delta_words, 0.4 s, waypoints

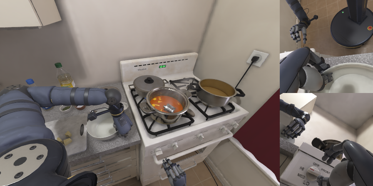R 136 652 220, -47 -1 88, 2 -100 0, 35, tips 15 22 125, 23 72 125, 6 72 125, -10 40 66, -21 39 60. L -110 507 317, -28 92 28, -64 -40 65, 0, tips 15 -41 124, 22 -53 126, 5 -53 125, -12 -45 120, -28 -51 109. Base. Head 32 38. Camera 1473, 0 61 79, 100 0 0

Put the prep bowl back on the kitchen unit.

R right 0 tipright 1 close 1t500499500i500500500m500500500r500500500l500500500 L right 1 down 17 near 1 tipaway 0t502467482i497525487m500510495r501503498l500500500 B500500500
